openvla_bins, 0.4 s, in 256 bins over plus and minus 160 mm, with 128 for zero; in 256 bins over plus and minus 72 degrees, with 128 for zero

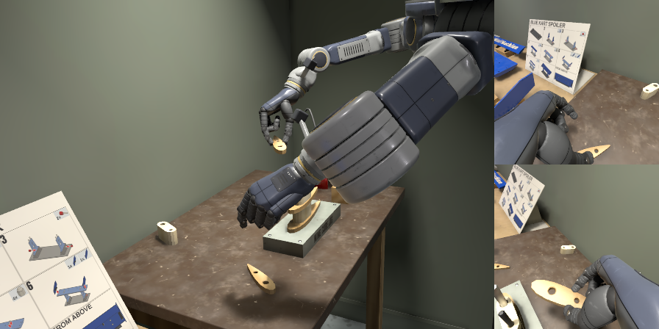R 76 -63 1166, 7 99 -8, -100 7 -2, 12, tips 16 26 124, 16 62 126, 7 44 69, -9 40 61, -20 38 55. L 26 103 875, -17 70 69, 90 -18 40, 37, tips 15 -11 124, 15 -82 125, 7 -43 74, -10 -40 66, -21 -39 60. Base. Camera 509, -6 -95 -30

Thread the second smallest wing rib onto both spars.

155 123 78 130 161 138 0 128 128 128 128 128 128 128 128 128 128 128 128 128 128 128 128 128 128 128 128 128 99 128 128 128 128 128 128 128 128 128 128 128 128 128 128 128 128 128 128
